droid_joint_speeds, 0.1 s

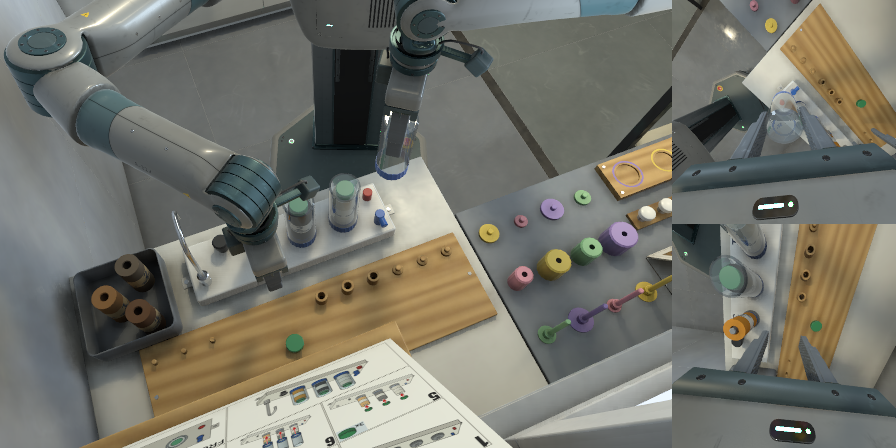R joints 103 32 -95 94 101 -91 129, 636 -162 169, -1 0 -100, 93 38 -1, 57. L joints 127 24 -99 117 -58 82 164, 444 49 285, 1 0 -100, 97 -24 0, 58. Torso joints 593. Base. Camera 933 -56 964, -43 1 -90, -1 100 1

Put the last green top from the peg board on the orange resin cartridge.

[-0.27, -0.28, -0.05, -0.54, -0.19, 0.16, -0.26, 0.55, 0.00, 0.00, 0.00, 0.00, 0.00, 0.00, 0.00, 0.64, 0.000, 0.000, 0.000, 0.00]
